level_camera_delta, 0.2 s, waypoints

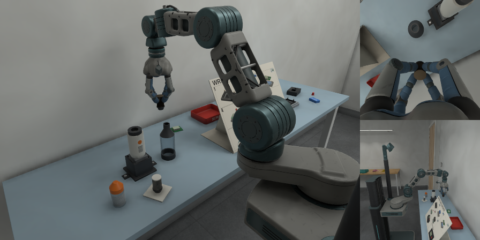R -88 354 876, 0 100 0, -79 0 61, 22, tips 0 -20 156, 21 0 157, 0 21 157, -21 0 157. Camera 1322, -1 46 89, 100 3 0

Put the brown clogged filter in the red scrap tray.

R527514543500514500485t500518490i471501482m500470481r529501482
